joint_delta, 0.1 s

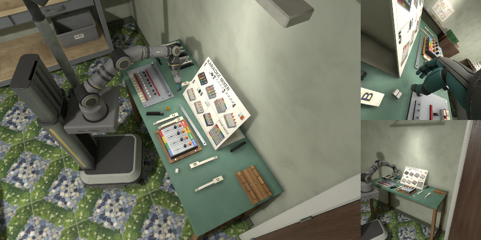R joints -31 50 -4 62 -32 85 121, 543 141 72, 1 -3 -100, 8 -100 3, 26, tips 13 20 104, 20 58 105, 5 59 105. Torso joints 502. Base. Camera 497 -791 1247, 3 51 -86, 100 -5 1

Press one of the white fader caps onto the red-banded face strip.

R485572508408523534523501t500500500i500500500m500500500
